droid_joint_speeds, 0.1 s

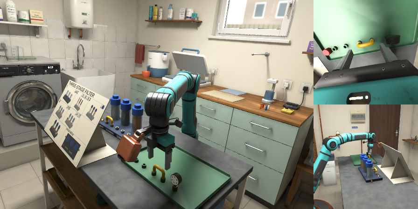R joints -64 27 65 3 93 27, 417 767 945, -8 -6 -99, -61 79 0, 79. Base. Camera 528 1410 1378, -13 -94 -31, -99 11 7

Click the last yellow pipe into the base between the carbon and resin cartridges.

[0.00, -0.01, 0.19, 0.00, -0.17, -0.01, 0.28, 0.000, 0.000, 0.00]
